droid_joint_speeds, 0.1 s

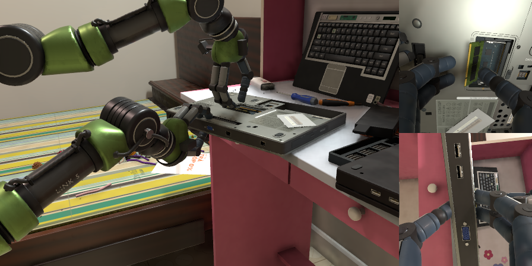R joints -22 26 82 11 -59 -14, 763 113 16, 82 58 1, -1 -1 100, 17, tips 0 -17 144, 12 17 145, -12 17 145. L joints -11 63 47 -24 -70 -148, 845 123 58, 10 4 -99, 93 35 10, 27, tips 0 24 145, 12 -20 146, -12 -20 146. Torso joints 338. Camera 473 -572 258, 36 87 -33, 92 -39 -5

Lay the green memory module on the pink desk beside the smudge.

[0.00, 0.00, 0.00, 0.00, 0.00, 0.00, 0.98, 0.000, 0.000, 0.000, 0.000, 0.000, 0.000, 0.000, 0.000, 0.000, 0.01, 0.03, -0.11, 0.03, 0.09, -0.02, 0.88, 0.000, 0.009, -0.003, 0.000, 0.010, -0.002, 0.000, 0.014, 0.002, 0.000]
